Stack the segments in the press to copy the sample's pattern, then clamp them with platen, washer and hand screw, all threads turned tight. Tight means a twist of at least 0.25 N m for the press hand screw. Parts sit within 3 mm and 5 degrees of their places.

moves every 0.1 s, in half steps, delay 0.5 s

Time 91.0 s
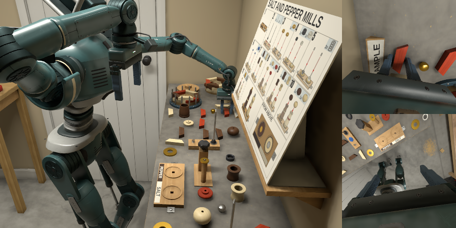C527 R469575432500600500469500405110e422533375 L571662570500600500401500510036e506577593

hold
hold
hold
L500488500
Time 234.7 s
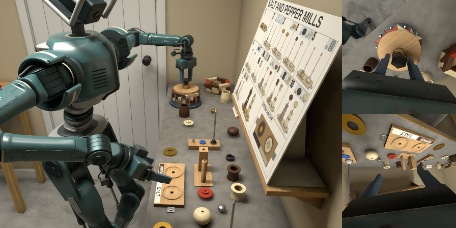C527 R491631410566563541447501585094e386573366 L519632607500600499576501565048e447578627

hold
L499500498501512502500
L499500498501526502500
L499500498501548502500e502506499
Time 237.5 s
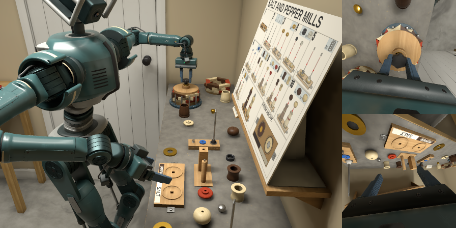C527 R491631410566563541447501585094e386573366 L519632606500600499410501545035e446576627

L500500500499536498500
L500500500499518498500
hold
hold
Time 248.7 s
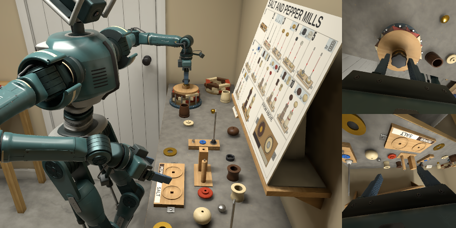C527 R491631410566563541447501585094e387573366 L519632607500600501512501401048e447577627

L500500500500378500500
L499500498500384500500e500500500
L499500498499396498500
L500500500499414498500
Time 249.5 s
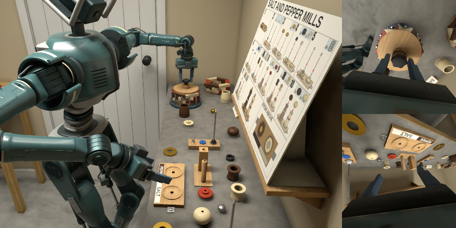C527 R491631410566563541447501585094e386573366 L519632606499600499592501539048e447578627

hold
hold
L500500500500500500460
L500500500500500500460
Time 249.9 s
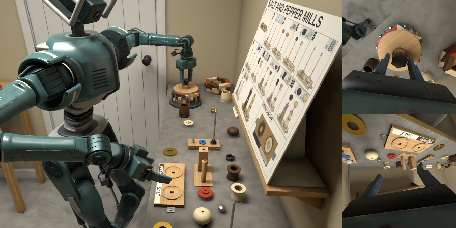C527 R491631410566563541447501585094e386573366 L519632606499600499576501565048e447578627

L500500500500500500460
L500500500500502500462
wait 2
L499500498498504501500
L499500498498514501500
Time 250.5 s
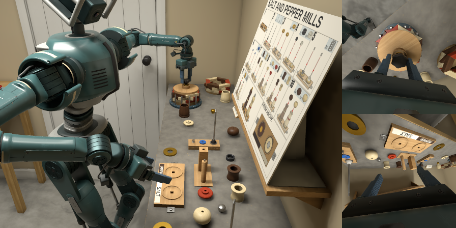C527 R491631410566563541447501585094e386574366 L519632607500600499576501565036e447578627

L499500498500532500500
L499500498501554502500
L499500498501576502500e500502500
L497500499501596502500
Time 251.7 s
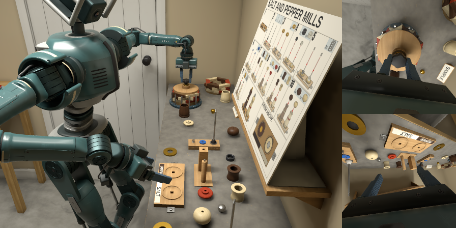C527 R491631410566563541447501585094e386573366 L519632607499600499596501473035e447577627

L498500501504614498500
L498500501504616498500e496502500
L498500501504616498500
L498500501504618498500e496502500
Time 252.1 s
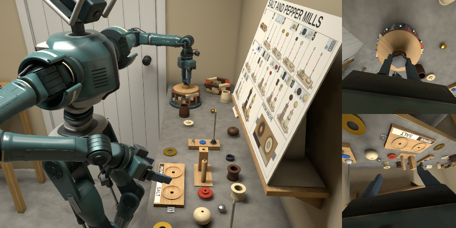C527 R491631410566563541447501585094e387573366 L519632607500600500534500406035e447577627

L498500501504616498500
L498500501503612497500
L498500501503604497500e496500500
L500500500503588497500
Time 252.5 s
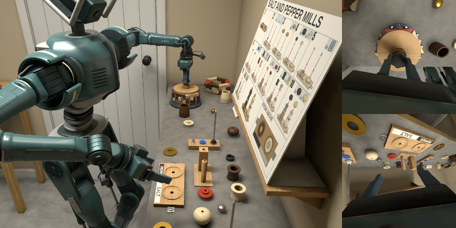C527 R491630410566563541447501585094e386573366 L519632607500600500453500412035e447577627

L500500500503568497500
L500500500503546497500
L500500500501524497500
L500500500501510497500
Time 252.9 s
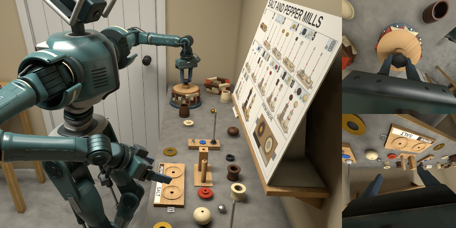C527 R491631410566563541447501585094e387573366 L519632607500600500406500466035e446576627

hold
hold
L500500500501500497513
hold
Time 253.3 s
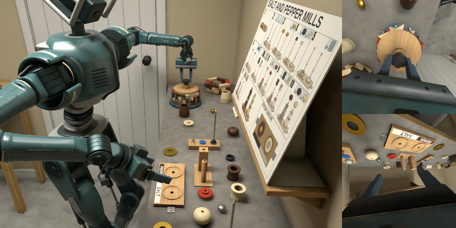C527 R491631410566563541447501585094e386573366 L519632606500600499401501516035e446576627

hold
hold
hold
hold
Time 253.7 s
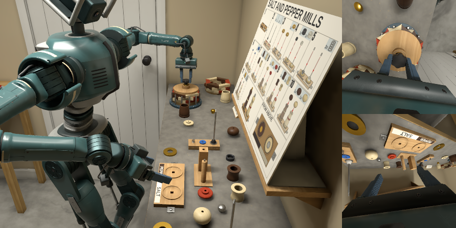C527 R491631410566563541447501585094e386573366 L519632606500600499402501520035e446576627

L500500500499490498500e497510499
L500500500499474498500
L501500502500452500500
L501500502500430500500
L500500500500406500500
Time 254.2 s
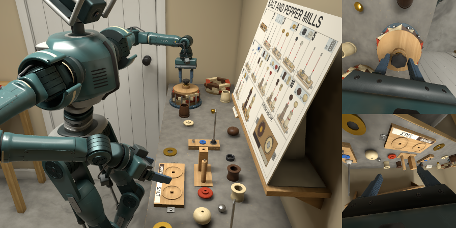C527 R491631410566563541447501585094e386573366 L519632606501600500402501520048e446576627

L500500500500390500500e500506500
L500500500498382501500
L500500500497380499500
L500500500499382498500e500502500
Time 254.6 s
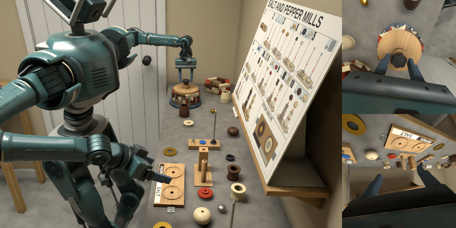C527 R491631410566563541447501585094e386573366 L519632607502600500400502502048e446577627

L500500500500384500500
L501500502500398500500
L501500502500414500500
L498500501500442500500e502504499
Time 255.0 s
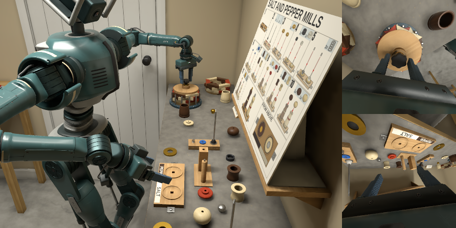C527 R491631410566563541447501585094e387573366 L519633607501600501435501424048e446577627

L500500500500464500500
L500500500500482500500
hold
hold
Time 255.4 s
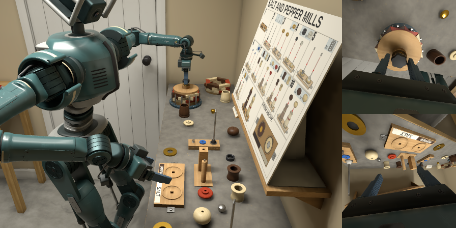C527 R491631410566563541447501585094e386573366 L519632607500600502508502400048e447576627

L500500500500500500460
L500500500500500500460
L500500500500500500460
L500500500500500500462
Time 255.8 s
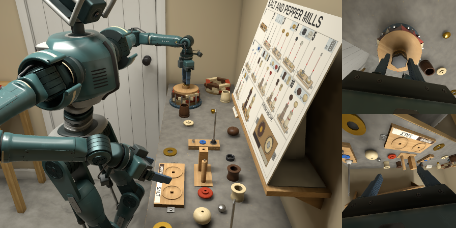C527 R491631410566563541447501585094e386573366 L519632607500600502531502405048e447577627

L498500501500502500500
L498500501500510500500
L498500501500520500500
L498500501500538500500
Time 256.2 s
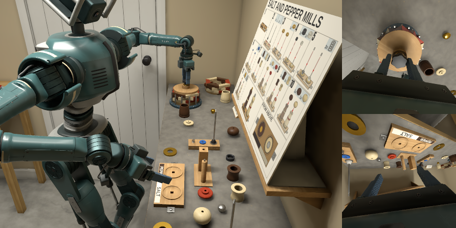C527 R491631410566563541447501585094e386573366 L519632607500600502532502405038e447577627

L498500501500558500500
L499500503500580500500e496504500
L499500503500598500500
L499500503502608499500
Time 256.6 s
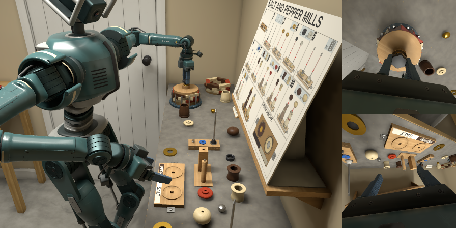C527 R491631410566563541447501585094e386573366 L519632607500600502527502404035e447577627

L499500503502608499500e496502500
L499500503502602499500
L501500502502592499500
L501500502502578499500
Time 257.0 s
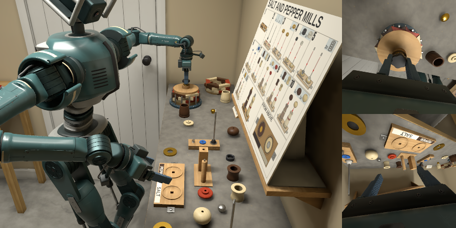C527 R491631410566563541447501585094e386573366 L519632607501600501480501402035e447577627

L501500502502564499500e500502500
L501500502502558499500
L501500502502556499500
L501500502504556498500
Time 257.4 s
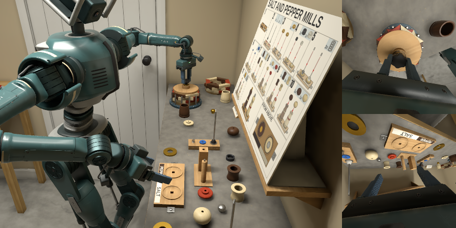C527 R491631410566563541447501585094e386573366 L519633607501600500424501435035e446577627

L501500502504558498500
L501500502504558498500e496506500
L501500502502554499500
L501500502502546499500
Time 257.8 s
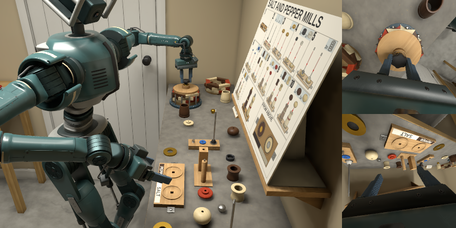C527 R491631410566563541447501585094e386574366 L519633607502600499402501481035e446577627

L501500502502534499500
L501500502502522499500
hold
hold
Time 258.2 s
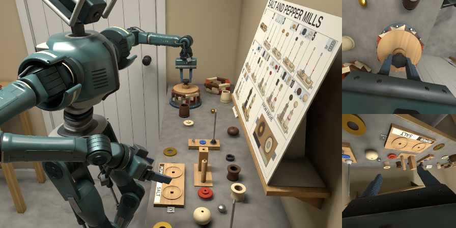C527 R491630410566563541447501585094e386573366 L519633607501600499402502518035e446577627

L501500502501508497519
hold
hold
hold
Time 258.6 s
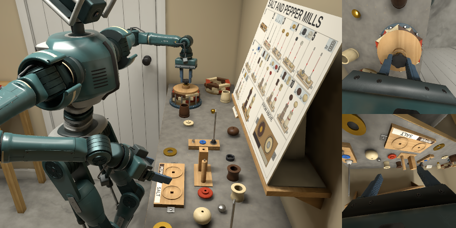C527 R491631410566563541447501585094e386573366 L519633607501600499406501533035e446577627

hold
hold
L500490500
L500478500
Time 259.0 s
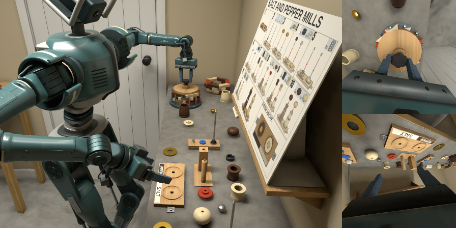C527 R491631410566563541447501585094e386573366 L519633607502600499406502535046e446577627

L499458498
L496444495
L481438482
L466442467e487510499
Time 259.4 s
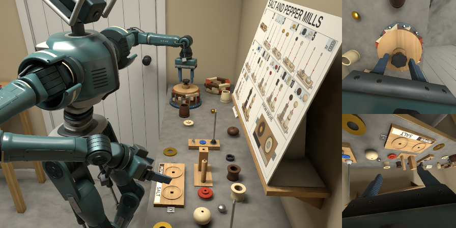C527 R491631410566563541447501585094e386573366 L519633607502600499407502536054e446577627

L448448453e484512498
L440454443e474504501
L440460448e478492501
Re498502501 L449466455e479478503
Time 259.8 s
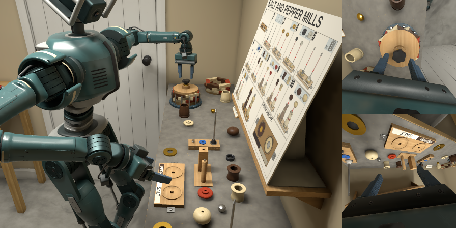C527 R491631410566563541447501585094e386573366 L519623606502600499407503537054e445576627

L464480468e485482500
Re502494499 L480486480e492484501
hold
L497498497
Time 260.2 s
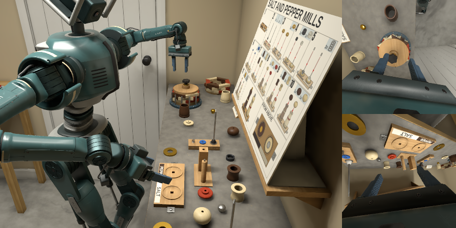C527 R491631410566563541447501585094e387573366 L509613598503600499407503537054e441578627

L500498500
hold
hold
hold
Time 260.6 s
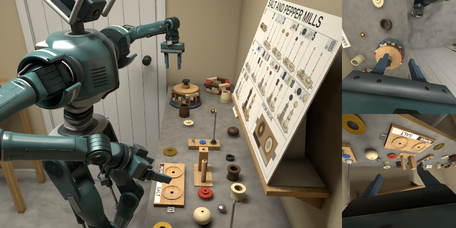C527 R491630410566563541447501585094e387572366 L501608590503600500407503537054e438574628

hold
hold
hold
hold
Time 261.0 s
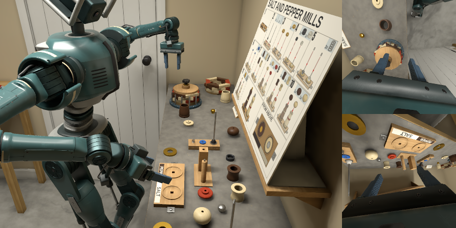C527 R491631410566563541447501585094e386573366 L501608590502600499407502537054e438574628

hold
hold
hold
hold
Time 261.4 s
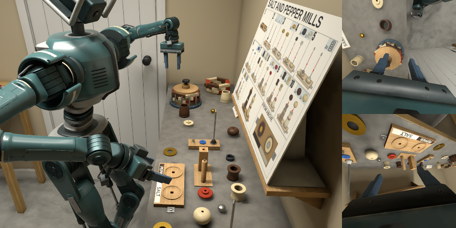C527 R491631410566563541447501585094e386573366 L501608590502600499407502537054e438574628

hold
hold
hold
hold
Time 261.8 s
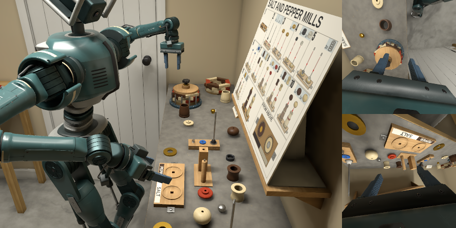C527 R491631410566563541447501585094e386573366 L501608590502600499407502537054e438574628

done
